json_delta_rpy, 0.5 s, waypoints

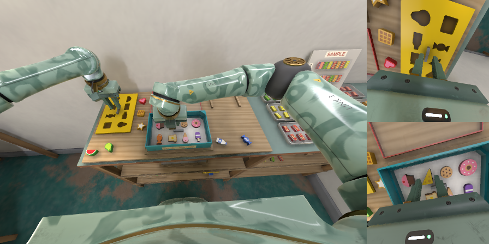R 443 21 60, 25 0 -97, -1 -100 0, 33. L 555 282 65, 0 0 -100, 0 100 0, 22. Base. Camera 159 -5 487, 56 -4 -83, -7 -100 0

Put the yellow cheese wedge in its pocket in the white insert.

{"right": {"position": {"x": 4.2, "y": -2.4, "z": 0.2}, "grip": 0.29}, "left": {"position": {"x": 0.0, "y": -0.1, "z": -0.1}, "rotation": {"roll": 0.0, "pitch": 0.1, "yaw": 0.0}}}
